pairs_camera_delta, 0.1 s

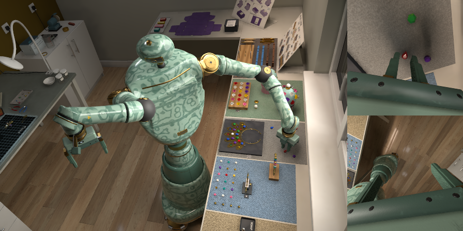R -313 156 1106, 16 71 68, -89 41 -21, 110. L 634 183 1661, 16 71 68, 62 46 -63, 25. Base. Camera 1397, -16 -71 -68

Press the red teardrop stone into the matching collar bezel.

R: position x=+0 y=+0 z=+0 | L: position x=+1 y=+8 z=+6 rotation rx=+0.3 ry=+1.3 rz=+1.3 grip=-2 | base forward=+0 left=+0 turn_left=+0.0
